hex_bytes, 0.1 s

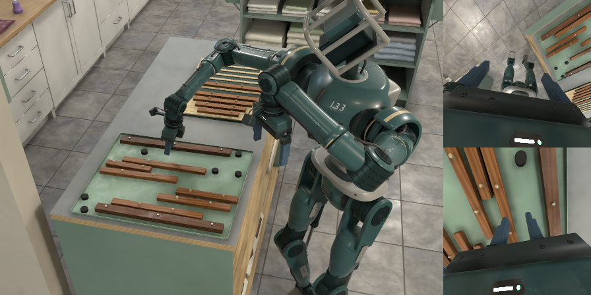R -215 1222 1504, -19 98 4, 23 0 97, 35. L 115 851 1043, 0 100 0, -50 0 87, 110. Base. Camera 1297, -1 63 78, 100 1 0

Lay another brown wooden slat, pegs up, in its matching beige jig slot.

81679783E800800800AE1800800800800800800000800800800
